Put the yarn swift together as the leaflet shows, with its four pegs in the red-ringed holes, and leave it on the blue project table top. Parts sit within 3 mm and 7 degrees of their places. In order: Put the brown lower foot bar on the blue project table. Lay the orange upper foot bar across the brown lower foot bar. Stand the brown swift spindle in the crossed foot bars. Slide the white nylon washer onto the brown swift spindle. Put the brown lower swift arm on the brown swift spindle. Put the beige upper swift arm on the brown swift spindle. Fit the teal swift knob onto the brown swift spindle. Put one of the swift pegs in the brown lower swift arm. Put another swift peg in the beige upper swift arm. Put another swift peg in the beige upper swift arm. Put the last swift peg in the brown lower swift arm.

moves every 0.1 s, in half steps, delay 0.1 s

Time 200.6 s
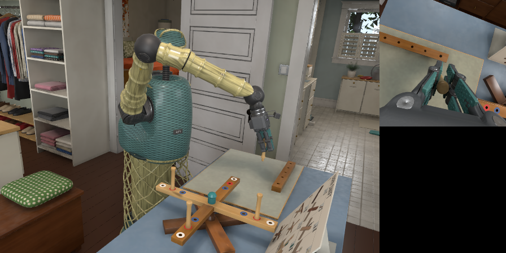C518 R586615548533593484454501411013e458521552

R428498424e403486488
R430498425499500502500e403490488
R428498424e402492490
R428498424501500503500e404494492
R427500426e403498494
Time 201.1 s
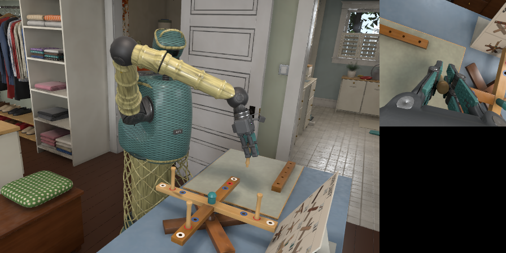C518 R565613528532593484454501411013e436525544

R431504428e406500496
R437510432e416500499
R458528454e440498503
R483544480e467496506
R499538493e481488509
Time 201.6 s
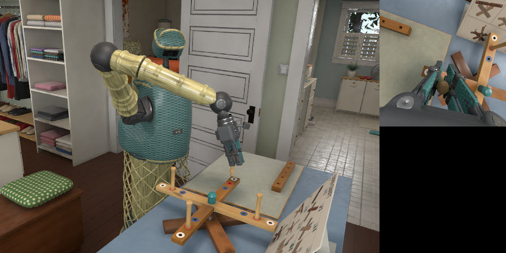C518 R551618514532594484454501411013e423531539

R503522499e481484514
R503512499e479482515
R501510498e479482515
Re476480516
hold
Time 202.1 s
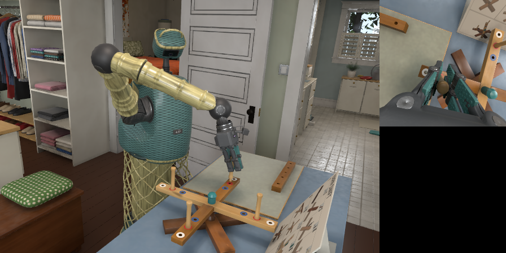C518 R551622514531594484454500411013e424531539

R503502497
hold
hold
hold
R501510498
R501516498
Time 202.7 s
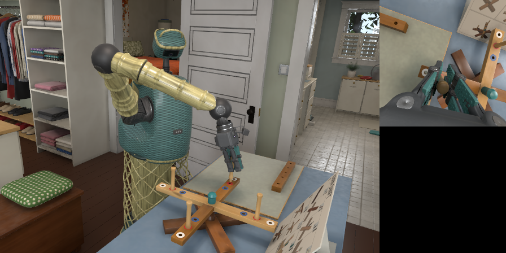C518 R551622514532594484454500411013e424531538

R503518499
R503514499
R501512498
R501512498
hold
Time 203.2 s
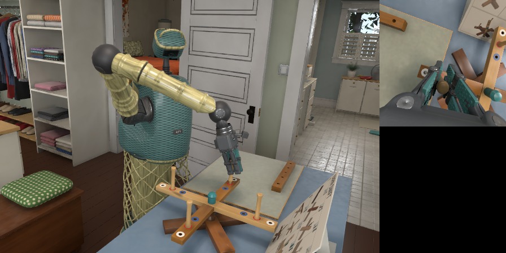C518 R551625514532594484454500411013e425532538

hold
hold
hold
hold
R502512496
R501518498
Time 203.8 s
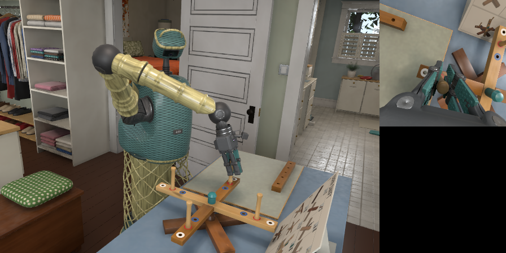C518 R551626514532594484454500411013e425532538

R503516499
R503510499500500500521
hold
hold
hold
